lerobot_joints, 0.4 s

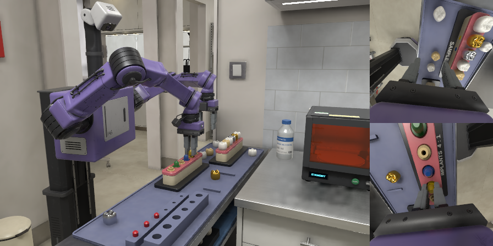R joints 128 4 60 97 -29 -76 16, 415 52 86, 0 0 -100, -98 19 0, 17. L joints 130 70 61 119 -37 -113 -18, 427 289 139, 0 0 -100, 98 -18 0, 55. Torso joints 748. Base. Camera 716 -1052 445, -28 94 -21, 96 28 -1
{"right_j1.pos": 128.3, "right_j2.pos": 3.7, "right_j3.pos": 60.2, "right_j4.pos": 97.2, "right_j5.pos": -29.5, "right_j6.pos": -76.0, "right_j7.pos": 15.9, "right_grip.pos": 18, "left_j1.pos": 130.5, "left_j2.pos": 69.8, "left_j3.pos": 61.5, "left_j4.pos": 118.5, "left_j5.pos": -36.6, "left_j6.pos": -113.0, "left_j7.pos": -17.6, "left_grip.pos": 59, "t1.pos": 748.2, "forward.pos": 0.0, "left.pos": 0.0, "turn_left.pos": 0.0}

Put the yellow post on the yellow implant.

{"right_j1.pos": 127.6, "right_j2.pos": 3.3, "right_j3.pos": 59.6, "right_j4.pos": 97.2, "right_j5.pos": -30.3, "right_j6.pos": -75.2, "right_j7.pos": 15.7, "right_grip.pos": 0, "left_j1.pos": 130.4, "left_j2.pos": 69.7, "left_j3.pos": 61.5, "left_j4.pos": 118.4, "left_j5.pos": -36.6, "left_j6.pos": -112.9, "left_j7.pos": -17.6, "left_grip.pos": 59, "t1.pos": 748.1, "forward.pos": 0.0, "left.pos": 0.0, "turn_left.pos": 0.0}
